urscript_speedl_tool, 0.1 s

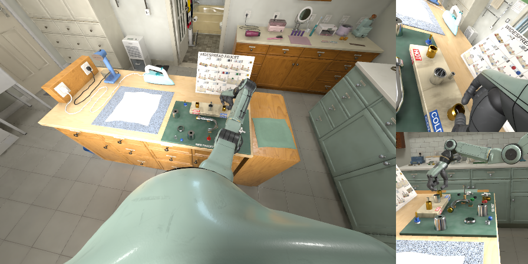R 196 686 679, 3 100 -5, -45 5 89, 11, tips 22 34 129, 23 76 131, 8 53 78, -14 51 69. Camera 762, 0 83 56, 100 0 0

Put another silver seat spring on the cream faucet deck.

speedl(in_tool([0.000, 0.000, 0.000, 0.00, 0.00, 0.00]), a=5)
rq_move(236)
set_thumb([0.000, 0.013, -0.001])
set_index([0.000, 0.000, 0.000])
set_middle([0.000, 0.004, 0.022])
set_ring([0.000, -0.006, 0.022])
